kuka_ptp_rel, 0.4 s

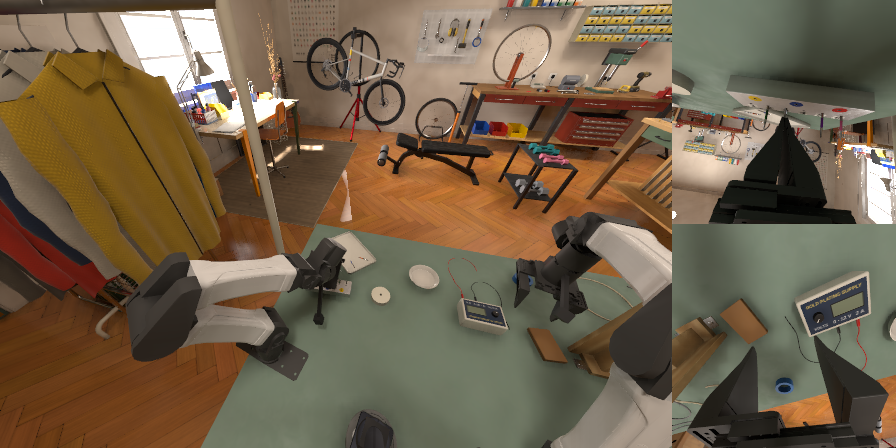R joints 1 24 76 79 89 3, 399 -292 118, 2 1 -100, 4 100 2, 75. L joints 24 -33 155 15 111 22, 305 239 44, 73 6 -69, -9 100 -1, 2. Camera -84 37 655, 69 33 -65, 43 -90 0

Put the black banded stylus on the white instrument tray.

L: PTP_REL {A1 -1.48, A2 -2.04, A3 -6.94, A4 9.96, A5 -2.56, A6 1.60}
L: GRIP(0.0)
